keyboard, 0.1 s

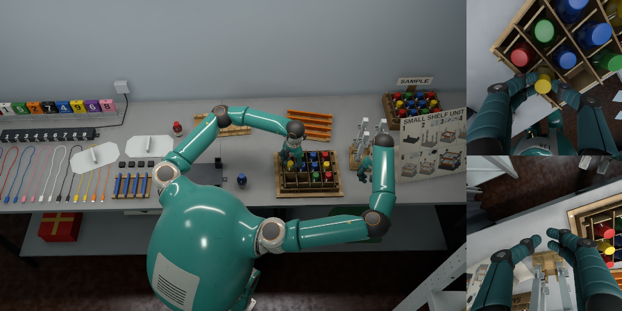R 463 1400 834, 0 100 -1, -96 0 28, 8, tips 0 -13 145, 12 11 146, -12 12 146. L 170 1450 951, -1 100 1, 70 1 -71, 17, tips 0 17 145, 12 -17 146, -12 -17 146. Base. Camera 1551, -4 82 57, 100 5 0

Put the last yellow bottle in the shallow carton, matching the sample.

L> f4 x15
